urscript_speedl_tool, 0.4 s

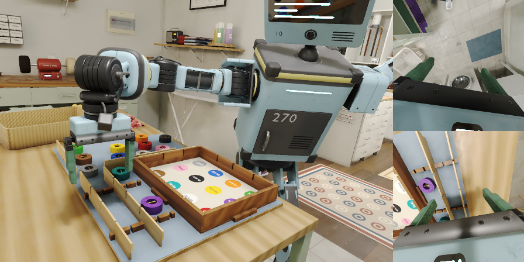R -184 266 529, 1 100 0, -79 0 -61, 110. L 779 55 720, 0 100 0, 100 0 8, 110. Base. Camera 1278, 2 29 96, 100 -8 0

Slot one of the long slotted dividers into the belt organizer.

speedl(in_tool([0.002, 0.002, 0.089, -0.01, -0.01, 0.02]), a=5) # right
rq_move(145) # right
speedl(in_tool([0.000, 0.000, 0.000, 0.00, 0.00, 0.00]), a=5) # left
rq_move(0) # left
set_base([0.000, 0.000, 0.000])
